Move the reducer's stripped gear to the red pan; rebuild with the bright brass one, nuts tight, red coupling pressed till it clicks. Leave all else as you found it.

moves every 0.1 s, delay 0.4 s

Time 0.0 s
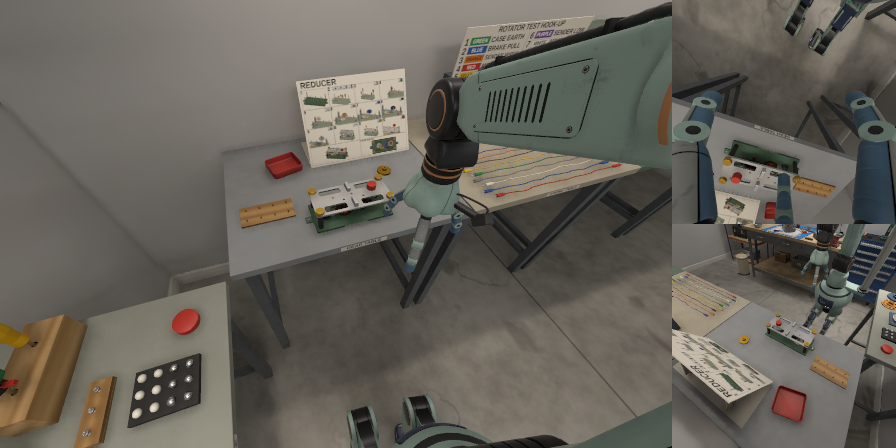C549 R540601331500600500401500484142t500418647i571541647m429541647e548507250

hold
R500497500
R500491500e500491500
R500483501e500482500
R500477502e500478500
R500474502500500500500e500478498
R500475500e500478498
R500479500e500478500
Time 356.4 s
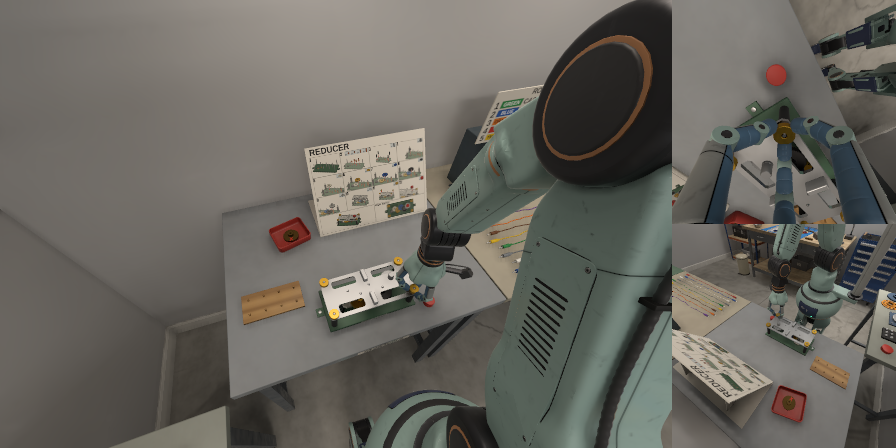C549 R552657329500600500416500446019t500483646i516508646m485509647e549517289

R500500500500558500500
R500499500500559500500
R500499500500559500500
R500499501500558500500
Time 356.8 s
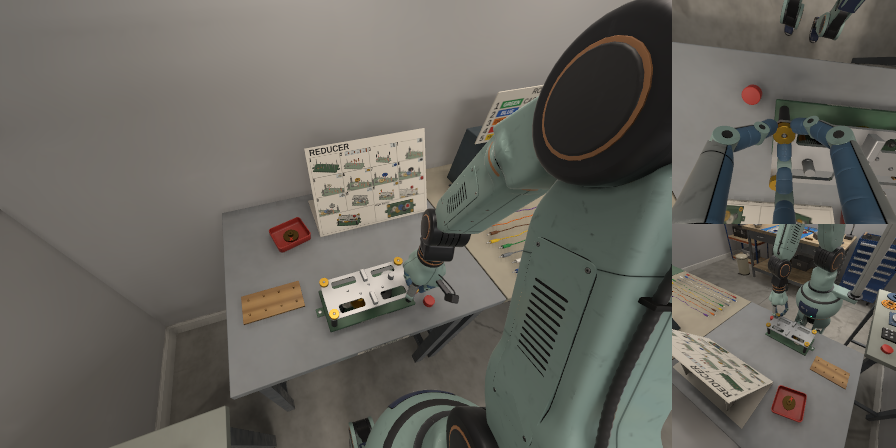C549 R552657329500600500402500522019t500483646i516508646m485509647e549517289

R500499501500558500500
R501499500500559500500i482494491
R501499500500559500500
R501499500500559500500
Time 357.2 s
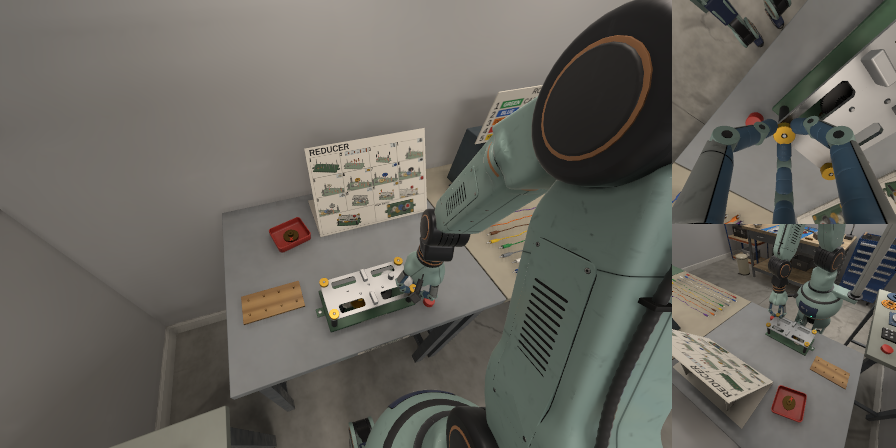C549 R551658329500600500456501590019t500483646i516508646m485509647e549517289

R501499500500558500500
R501499500500559500500
R501499499500558500500
R501499499501558500500
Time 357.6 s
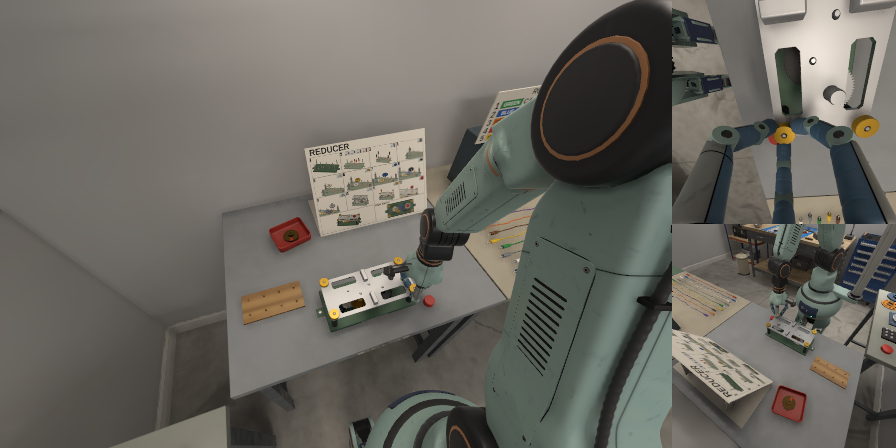C549 R551658329500600499542501591019t500483646i516508646m485509647e549517290

R501499500501559500500i481497491m515487491
R500499500500555500500i480499491m513485491
R500499500500534500500i479500491m511483491
R500499500500512500500m509481491
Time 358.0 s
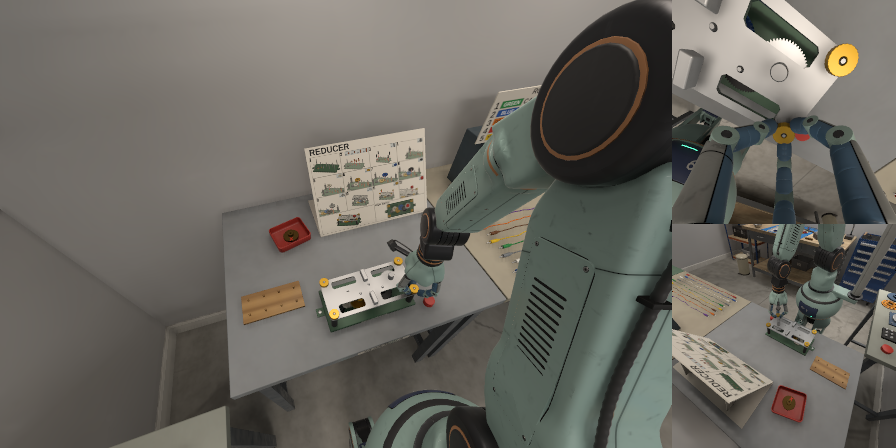C549 R551658329500600499597500524019t500483646i516507646m485509646e549517290

hold
Ri481498491m508479491
R500500500500501500500
hold
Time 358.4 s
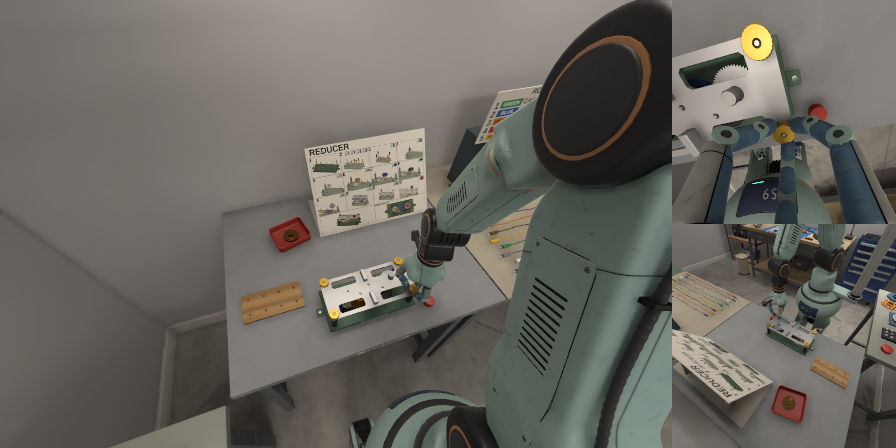C549 R551658329500600500589500454019t500482646i516507646m489513646e549517290

Rt500507497i491498496m506491496
Rt500501500i500500501m500501500
Rt500498500i502501500m498501500
Rt500496500i503502500m496501500
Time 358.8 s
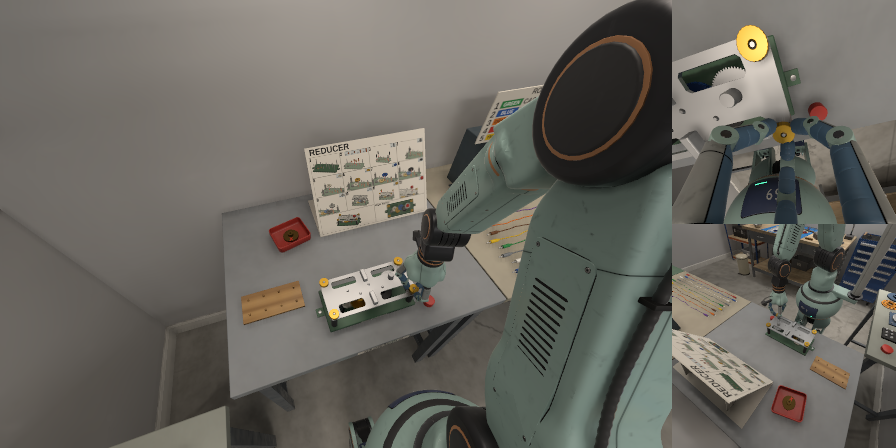C549 R551658329500600500588500452019t500482646i515508646m488512646e549517290

Rt500493500i505504500m492502500
Rt500494500i505504500m490501500
Rt500497500i503503500m493499500
hold
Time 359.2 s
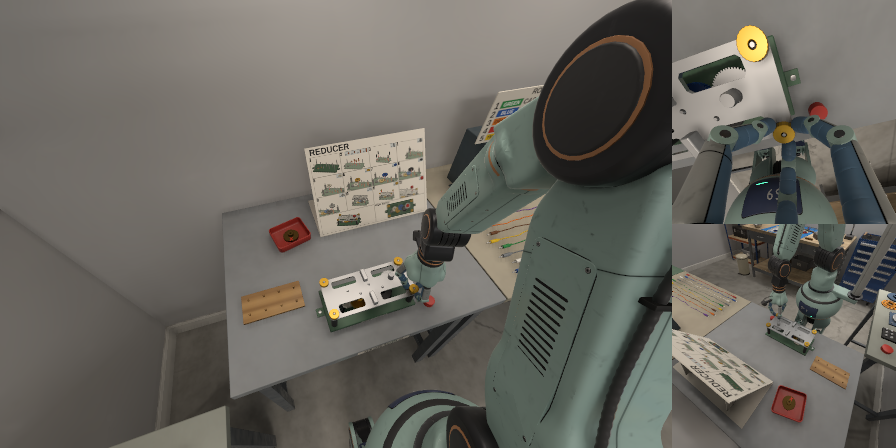C549 R551657329500600500588500452024t500479647i518509647m487514646e549517289

Rt500501500
Rm500499500
R500496500
R500489500
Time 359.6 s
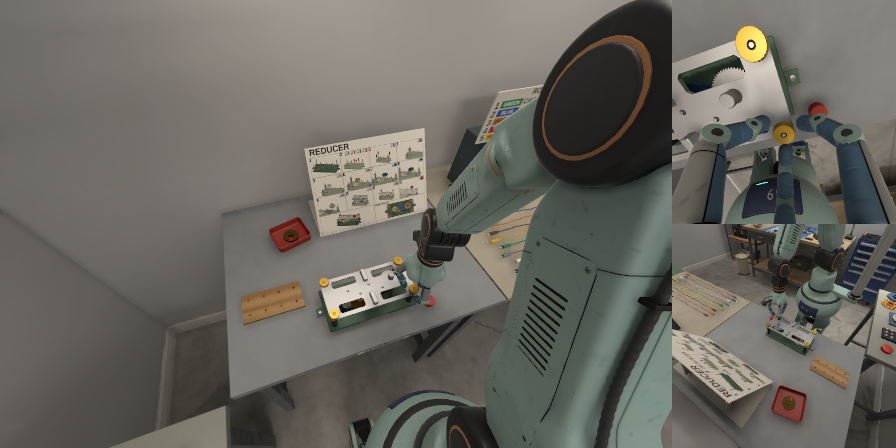C549 R551657329500600500588500452036t500474647i522512647m478514646e549517290

R504484500500503500500t500497500i503502500m497501500
R509482500500508500500
R517485500500512500500m498501500
R525493499500515500500
R526506499500516500500
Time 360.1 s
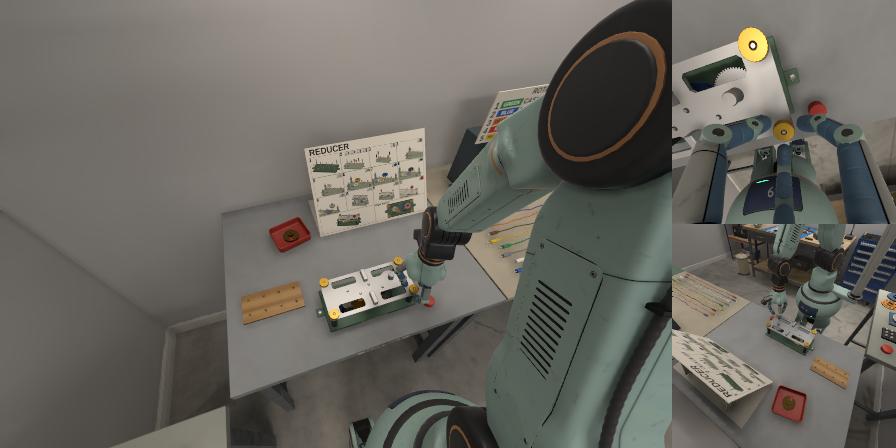C549 R551655329500600500588500452035t500475647i522512647m478513646e549516287

R523520499499516500500
R516529500499515499500
R509532500500516499500
R503528500501514500500
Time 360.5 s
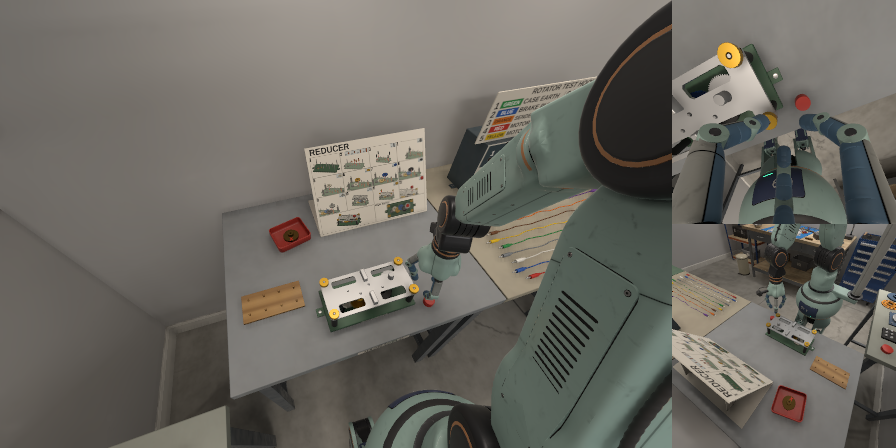C549 R559649329499600500578501438041t500472647i525514647m476514646e552514282

R501521499501509500500
R501512499500505500500
hold
hold
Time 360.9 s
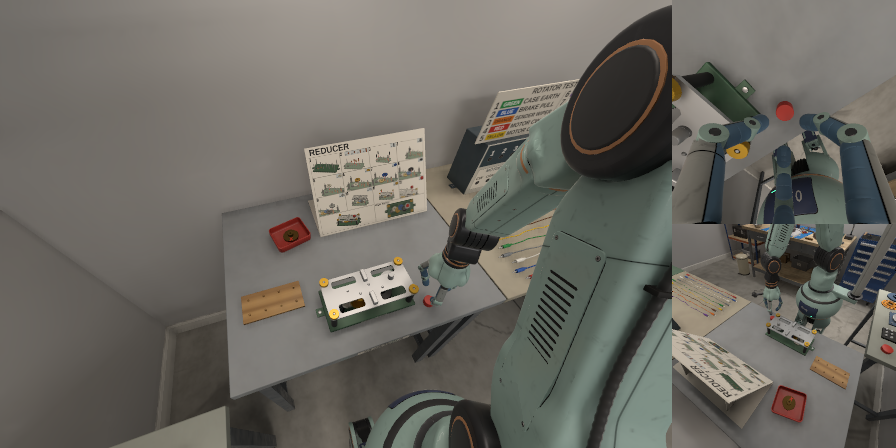C549 R566662328499600499558500419041t500472647i525514647m476514646e557521295

R499500500
hold
R500504500
R500510499
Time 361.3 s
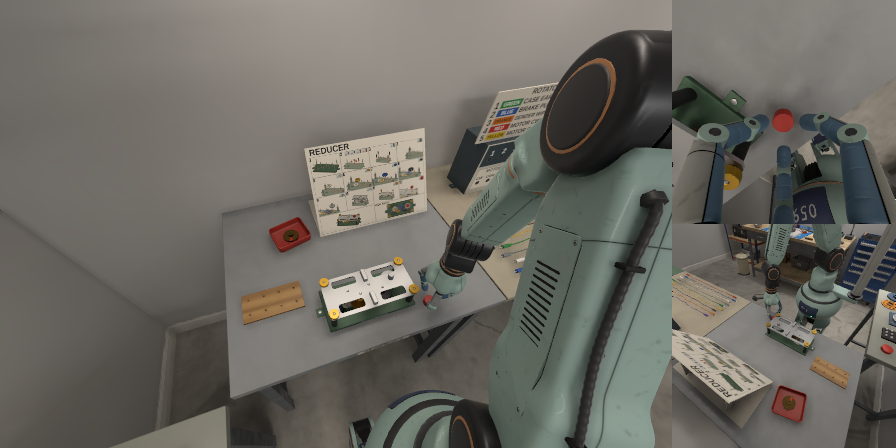C549 R566667328499600499552500415041t500472647i525514647m476514646e558523298

R499514500t500506500i496498500m504498500
R499515500
R500510500t500506500i496498500m504498500
R500504500t500506500i496497500m504498500
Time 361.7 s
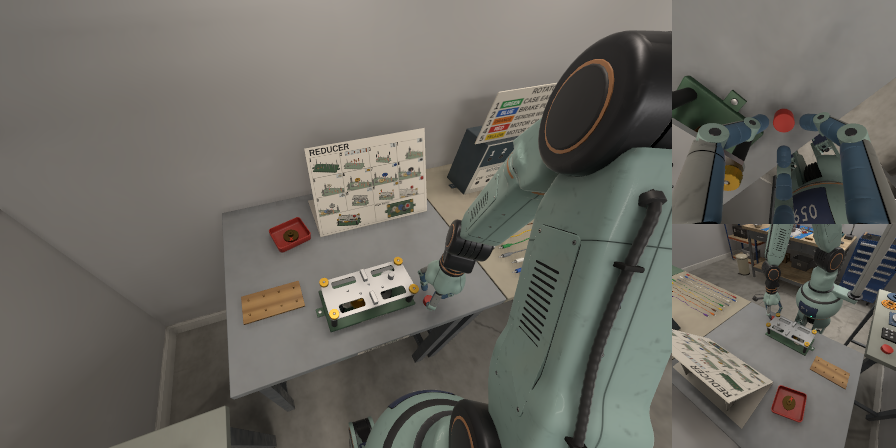C549 R566667328499600500553500415041t500472647i525514647m476514646e558523299

R500501500t500506500i496497500m504498500
Rt500506500i496498500m504498500
Rt500507497i491495496m508495496
Rt500521488i473485483m526484483
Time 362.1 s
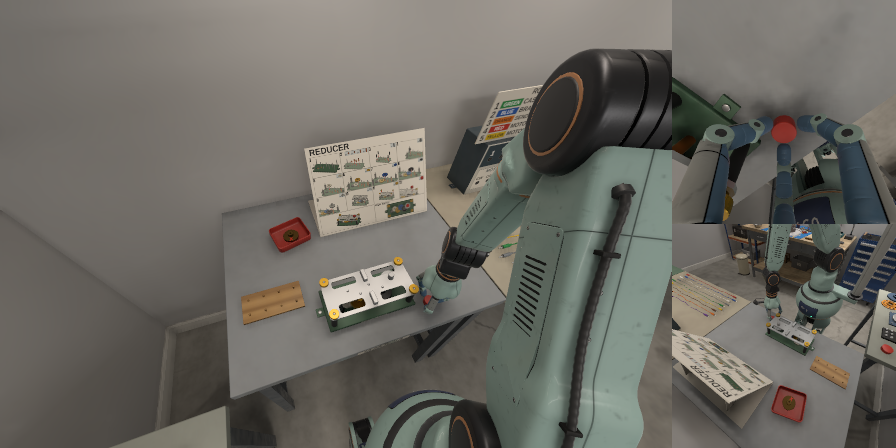C549 R566673328499600499553500415032t500478647i522513647m479512646e559527303

Rt500533477i460477466m539477466
Rt500535474i458476460m542476461
hold
R500498500t500532476
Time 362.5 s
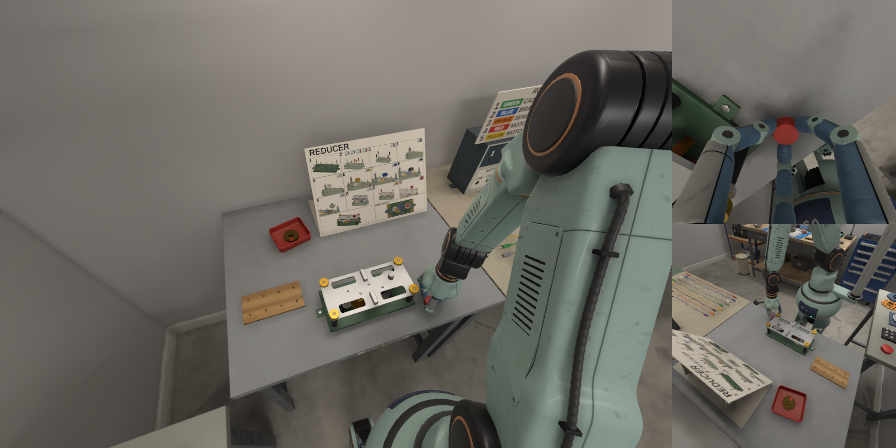C549 R566673328499600500553500415026t500482647i519511647m481511647e559527304

R500495500m542476461
R500492500
R500492500
R500494499
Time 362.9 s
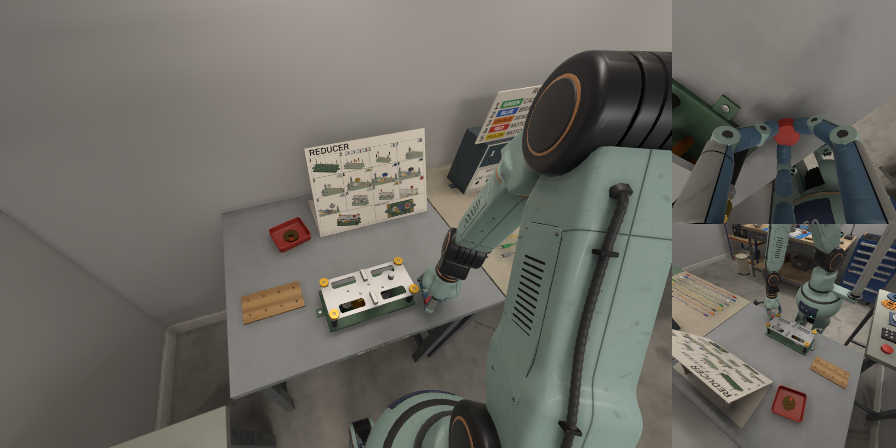C549 R566673328499600500553500415022t500485645i518511646m482510646e559527304

R500497500
hold
hold
hold
